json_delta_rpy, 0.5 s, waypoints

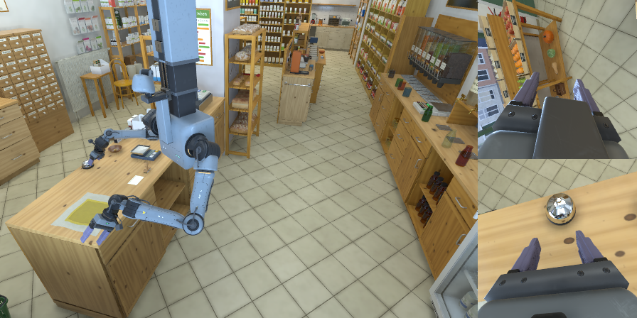R 291 -768 961, 27 -50 -82, -88 -47 0, 70. L 591 73 1059, 74 -3 -67, -67 1 -74, 70. Base. Camera 719 1129 2050, -60 -59 -54, -71 70 2

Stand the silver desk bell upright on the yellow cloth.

{"right": {"position": {"x": 16.7, "y": -61.4, "z": -3.4}, "rotation": {"roll": -0.2, "pitch": 0.4, "yaw": -3.0}, "grip": 1.00}, "left": {"position": {"x": 0.1, "y": 0.0, "z": 0.0}}}
